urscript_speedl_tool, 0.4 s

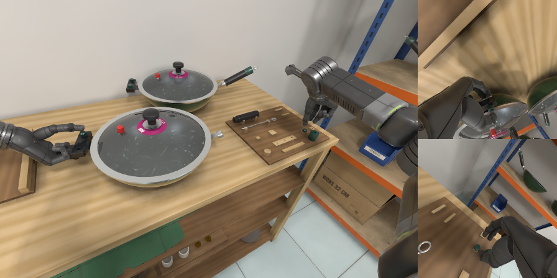R 387 396 608, 0 100 0, 82 1 57, 30, tips 15 25 125, 24 70 126, 6 69 125, -10 40 66, -21 39 59. L -315 367 426, 86 0 50, 0 -100 0, 35, tips 15 -21 124, 24 -72 125, 6 -72 125, -9 -40 66, -21 -39 60. Base. Head -30 33. Camera 460, 4 64 77, 100 -6 0

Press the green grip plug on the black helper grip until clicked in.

speedl(in_tool([0.000, 0.000, 0.000, 0.00, 0.00, 0.00]), a=5) # right
rq_move(176) # right
set_thumb([0.000, 0.000, 0.000]) # right
set_index([0.000, 0.000, 0.000]) # right
set_middle([0.000, 0.000, 0.000]) # right
set_ring([0.000, 0.000, 0.000]) # right
set_little([0.000, 0.000, 0.000]) # right
speedl(in_tool([0.001, -0.001, 0.001, 0.00, 0.00, 0.00]), a=5) # left
rq_move(195) # left
set_thumb([0.000, -0.011, 0.000]) # left
set_index([0.000, 0.014, 0.000]) # left
set_middle([0.000, 0.014, 0.000]) # left
set_ring([0.000, 0.000, 0.000]) # left
set_little([0.000, 0.000, 0.000]) # left
set_base([0.000, 0.000, 0.000])
set_head([0.00, 0.00])
